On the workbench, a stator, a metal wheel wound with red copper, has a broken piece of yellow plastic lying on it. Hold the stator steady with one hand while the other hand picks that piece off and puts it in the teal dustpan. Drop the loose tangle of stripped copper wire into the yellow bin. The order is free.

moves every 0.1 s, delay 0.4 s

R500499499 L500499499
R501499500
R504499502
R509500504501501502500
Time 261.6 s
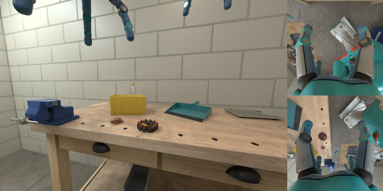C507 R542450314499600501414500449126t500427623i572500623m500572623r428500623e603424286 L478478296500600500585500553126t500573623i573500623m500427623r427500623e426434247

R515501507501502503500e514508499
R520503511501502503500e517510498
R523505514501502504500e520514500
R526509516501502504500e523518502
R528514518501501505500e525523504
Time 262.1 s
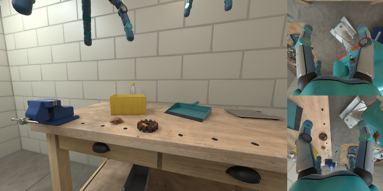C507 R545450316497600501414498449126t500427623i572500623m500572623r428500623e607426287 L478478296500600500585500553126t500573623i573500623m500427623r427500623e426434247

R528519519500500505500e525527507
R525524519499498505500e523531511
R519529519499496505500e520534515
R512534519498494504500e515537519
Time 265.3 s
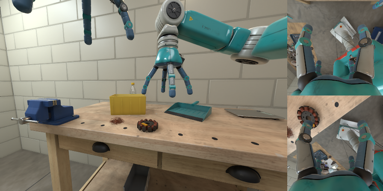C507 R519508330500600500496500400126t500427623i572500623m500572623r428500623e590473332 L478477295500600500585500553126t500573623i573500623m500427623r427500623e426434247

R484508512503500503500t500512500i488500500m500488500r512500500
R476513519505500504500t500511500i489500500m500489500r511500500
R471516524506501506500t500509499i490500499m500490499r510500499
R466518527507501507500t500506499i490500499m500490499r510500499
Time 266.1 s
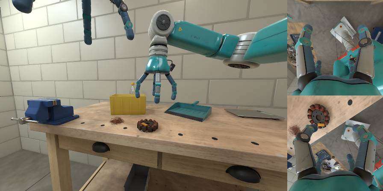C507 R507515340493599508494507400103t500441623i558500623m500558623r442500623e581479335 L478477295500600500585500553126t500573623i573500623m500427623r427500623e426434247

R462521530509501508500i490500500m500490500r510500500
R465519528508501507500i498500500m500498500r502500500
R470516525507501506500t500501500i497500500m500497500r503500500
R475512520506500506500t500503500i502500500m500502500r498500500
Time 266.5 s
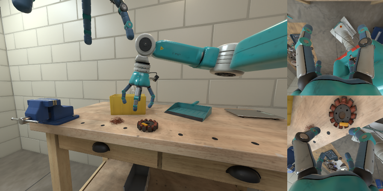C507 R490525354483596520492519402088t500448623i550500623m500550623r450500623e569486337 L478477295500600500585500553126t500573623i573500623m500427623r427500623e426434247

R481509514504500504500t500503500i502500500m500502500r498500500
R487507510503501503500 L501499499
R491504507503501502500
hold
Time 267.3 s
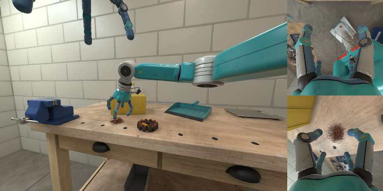C507 R469537370471589534487532406082t500452623i547500623m500547623r453500623e556493336 L478477296500600500585500553126t500573623i573500623m500427623r427500623e426434247

R496499505t500504500i496500500m500496500r504500500
R491500511t500512500i488500500m500488500r512500500
R486500515t500512500i488500500m500488500r512500500
R483501518t500512500i488500500m500488500r512500500
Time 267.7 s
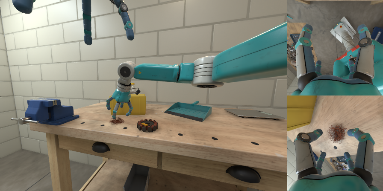C507 R469537370471589534487532406082t500452623i547500623m500547623r453500623e556493336 L478477296500600500585500553126t500573623i573500623m500427623r427500623e426434247

R482501519t500512500i488500500m500488500r512500500
R482501520t500512500i488500500m500488500r512500500
R482501520t500502499i496500499m500496499r504500499
R483502519t500508497i488500496m500488496r512500496
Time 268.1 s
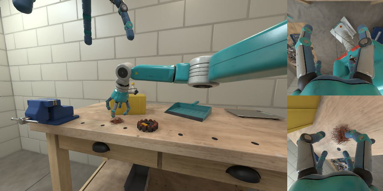C507 R465537376471589534487532406061t500463623i537500623m500537623r463500623e548493335 L478477296500600500585500553126t500573623i573500623m500427623r427500623e426434247

R486507516501500501500t500501500i498500500m500498500r502500500
R490514512t500507498i490500497m500490497r510500497
R496516506501500500500t500511496i485500494m500485494r515500494
R499514500t500499501i500500501m500500501r500500501
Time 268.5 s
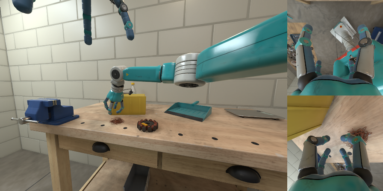C507 R456539385471590534488531406040t500473623i526500623m500526623r474500623e533492330 L478477296500600500585500553126t500573623i573500623m500427623r427500623e426434247

R501512498t500502500i496500499m500496499r504500499
R502509499t500494503i509500504m500509504r491500504
R501506499
R501503498
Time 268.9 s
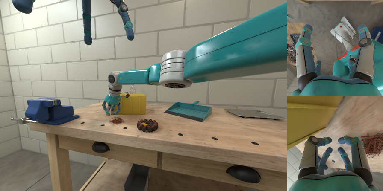C507 R453545389471589534488532406017t500483620i514500619m500514619r486500619e526494326 L478477296500600500585500553126t500573623i573500623m500427623r427500623e426434247

R503500496499500499500
R507501493498500498500i503500501m500503501
R510501489497500497500
R513501486496500497500i504500502m500504502
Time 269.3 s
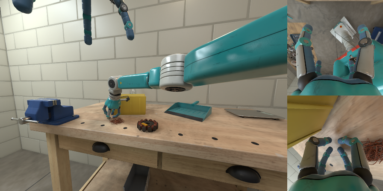C507 R453550389470589534488532406029t500478623i520500622m500520622r479500622e526496326 L478477295500600500585500553126t500573623i573500623m500427623r427500623e426434247

R513501486496500497500i505500502
R512501487496500496500m500505502
R510502489496500497500i505500502m500505502
R508502491497500498500i506500502
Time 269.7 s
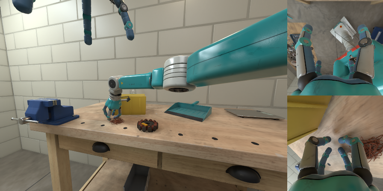C507 R456550385473591532489530405030t500477623i520500622m500520622r478500623e532496328 L478477296500600500585500553126t500573623i573500623m500427623r427500623e426434247

Rm500506502
hold
Ri507500502m500506502
Rm500507502
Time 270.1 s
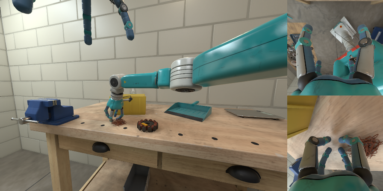C507 R460550381476593527490525404030t500477623i521500622m500521623r478500623e536496330 L478477295500600500585500553126t500573623i573500623m500427623r427500623e426434247

R501501499t500496500i512500502m500512502r495500500
R500497499t500487500i523500501m500522501r487500500
R499492500t500480500i533500499m500533499r479500500
R499486501t500477500i539500496m500539495r476500500
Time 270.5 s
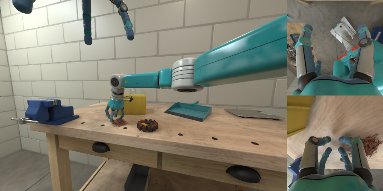C507 R461550380477594526490525404031t500477623i521500622m500521623r478500623e536496331 L478477296500600500585500553126t500573623i573500623m500427623r427500623e426434247

R501481499499500499500i532500495m500523497
R506482493495500495500i505500500m500503500
R511487487491499492500i491500502m500492502
R514490483489498490500i487500503
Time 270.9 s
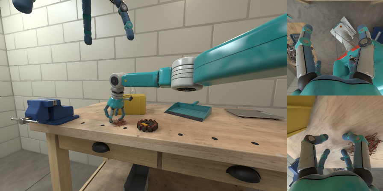C507 R460548380477594526490524404070t500461623i545500623m500545624r463500623e536495331 L478477296500600500585500553126t500573623i573500623m500427623r427500623e426434247

R515491482488498490500m500495501
R514493484490498491500i496500500
R511494487492499493500
R508496490494499495500m500499500
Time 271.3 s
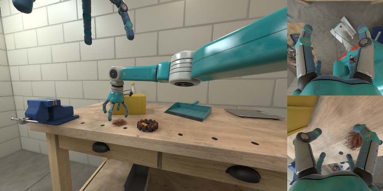C507 R464541377485598517493516402092t500449623i557500622m500555623r450500623e534490330 L478477296500600500585500553126t500573623i573500623m500427623r427500623e426434247

R506497493496499496500
hold
R501498498
hold
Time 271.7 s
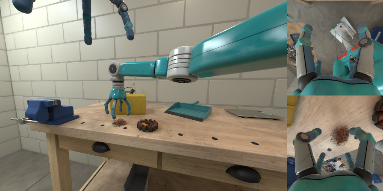C507 R469539370497600502496502400089t500449623i551500623m500552623r449500623e532488330 L478477296500600500585500553126t500573623i573500623m500427623r427500623e426434247

hold
hold
R500508500500502500500t500502500i495500500m500496500r505500500
R500517500500503500500t500508500i487500500m500487500r513500500
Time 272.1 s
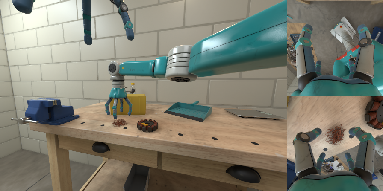C507 R470539369500600500497500400089t500449623i551500623m500551623r449500623e532488330 L478477296500600500585500553126t500573623i573500623m500427623r427500623e426434247

R500520500500502500500t500504500i494500500m500494500r506500500
R500519501t500498500i504500500m500503500r496500500
R500515500t500496500i507500500
R500510499
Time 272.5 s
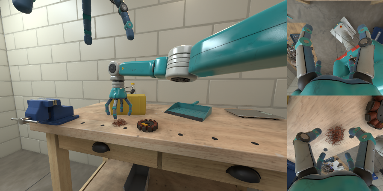C507 R470542369500600500495500400085t500450623i549500623m500549623r452500623e531490329 L478477295500600500585500553126t500573623i573500623m500427623r427500623e426434247

R500504499
R500500499
hold
hold
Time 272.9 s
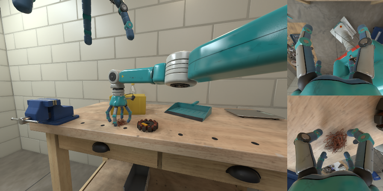C507 R470550369500600500494500400084t500451623i548500623m500548623r452500623e530493328 L478477295500600500585500553126t500573623i573500623m500427623r427500623e426434247

R501499500500501500500
R501500500
R500502499
R500503499
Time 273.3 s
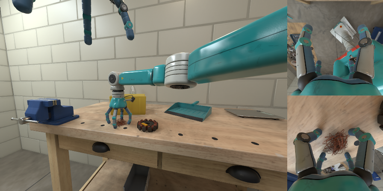C507 R470551369500600500494500400085t500451623i549500623m500549623r450500623e530494328 L478477295500600500585500553126t500573623i573500623m500427623r427500623e426434247

R501498499
hold
R500499500
hold
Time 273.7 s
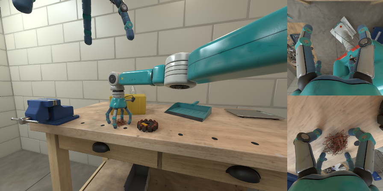C507 R470551369501600500493500400086t500451623i549500623m500550623r451500623e529494328 L478477295500600500585500553126t500573623i573500623m500427623r427500623e426434247

hold
hold
Rt500506500i494500500m500495500r505500500
R501498499
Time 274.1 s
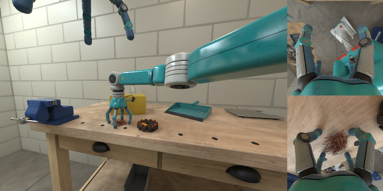C507 R470551369501600499493500400086t500451623i550500623m500550623r450500623e530494328 L478477295500600500585500553126t500573623i573500623m500427623r427500623e426434247

Rm500495500r505500500
Rt500505500i495500500m500495500r505500500
Rt500505500i495500500m500495500r505500500
Rt500505500i495500500m500495500r505500500
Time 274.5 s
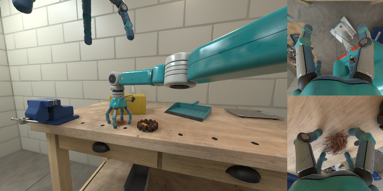C507 R470551369501600500493500400078t500455623i547500623m500547623r453500623e530494328 L478477296500600500585500553126t500573623i573500623m500427623r427500623e426434247

Rt500505500i495500500m500495500r505500500
Rt500505500i495500500m500495500r505500500
Rt500500499i495500500m500500499r505500500
Rt500499500i500500501r505500500
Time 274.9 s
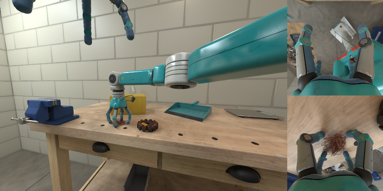C507 R470551369500600500493500400068t500460623i542500623m500542623r459500623e530494328 L478477295500600500585500553126t500573623i573500623m500427623r427500623e426434247

Ri501500500r505500500
Rt500501500i498500500m500498500r501500500
Rt500505499i492500499m500493500r506500499
Rt500507499i490500498m500490499r507500498
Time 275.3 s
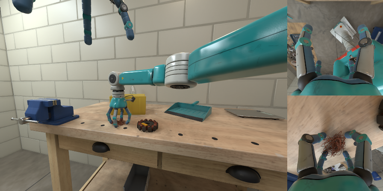C507 R470551369500600499493500400066t500462623i539500623m500541623r464500623e530494328 L478477296500600500585500553126t500573623i573500623m500427623r427500623e426434247

Rt500506499i490500498m500490499r508500498
Rt500506500i492500499m500491499r507500499
Rt500505499i493500499m500493499r506500499
Rt500505499i494500499m500494499r505500499
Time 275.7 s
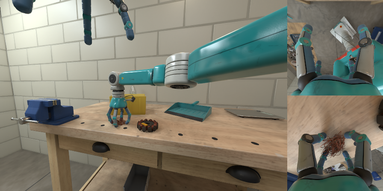C507 R470551369500600500493500400058t500466622i535500623m500537623r469500622e530494328 L478477296500600500585500553126t500573623i573500623m500427623r427500623e426434247

Rt500505499i494500499m500495499r505500499
Rm500496500
Rt500503500i496500500m500496500r504500500
Rt500503500i497500500r503500500
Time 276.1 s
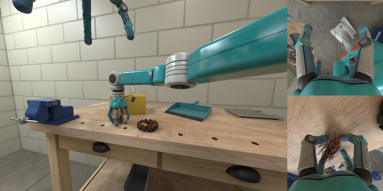C507 R470551369500600500493500400042t500473621i526500621m500528621r477500621e530494328 L478477295500600500585500553126t500573623i573500623m500427623r427500623e426434247

Rt500503500i497500500m500497500r503500500
Rt500503500i497500500m500496500r503500500
Rt500503500i497500500r503500500
Rt500503500i497500499m500496499r503500500
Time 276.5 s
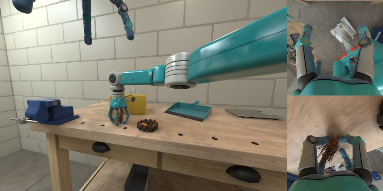C507 R470551369500600500493500400034t500476621i522500621m500524621r480500621e530494328 L478477296500600500585500553126t500573623i573500623m500427623r427500623e426434247

Rt500503500i496500499r503500499
Rm500497499r503500499
Rt500502499i497500499m500497499r503500499
Rt500501500i499500500m500498500r502500500
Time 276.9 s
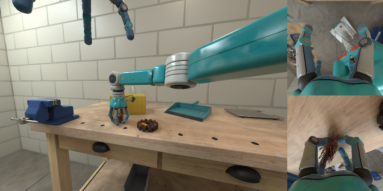C507 R470551369500600500493500400026t500480621i519500621m500520621r484500621e530494328 L478477296500600500585500553126t500573623i573500623m500427623r427500623e426434247

Rt500501500
R500498499t500501500i498500500m500498500r502500500
Rt500502500i497500500r503500500
Rm500497500
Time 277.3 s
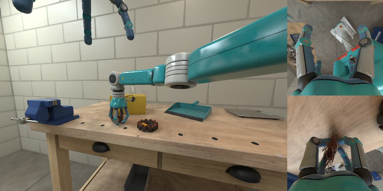C507 R470551369500600500493500400022t500482621i516500620m500518620r486500620e530494328 L478477296500600500585500553126t500573623i573500623m500427623r427500623e426434247

Rt500502500i498500500m500497499r503500499
Rt500502500i497500500m500497499r503500499
Rt500502500m500497499r504500499
Ri497500499m500497499
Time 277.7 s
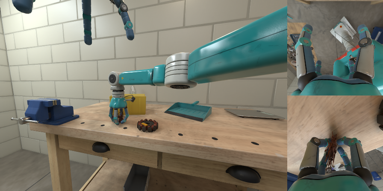C507 R470551369500600500493500400020t500484621i515500620m500517621r487500621e530494328 L478477296500600500585500553126t500573623i573500623m500427623r427500623e426434247

Rt500502499m500496499r504500499
R500497500i497500499
R500496500
R501495499t500501500
